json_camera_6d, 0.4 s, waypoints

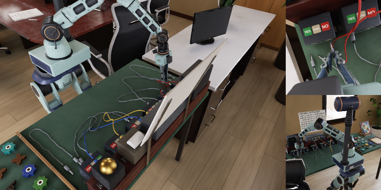R 137 -99 1285, 10 81 58, -62 51 -60, 12. Base. Camera 833, 3 -74 -67
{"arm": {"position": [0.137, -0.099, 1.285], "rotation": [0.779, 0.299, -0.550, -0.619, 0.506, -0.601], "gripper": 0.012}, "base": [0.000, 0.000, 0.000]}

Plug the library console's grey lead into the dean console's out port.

{"arm": {"position": [0.160, -0.087, 1.272], "rotation": [0.780, 0.299, -0.551, -0.618, 0.507, -0.600], "gripper": 0.000}, "base": [0.000, 0.000, 0.000]}
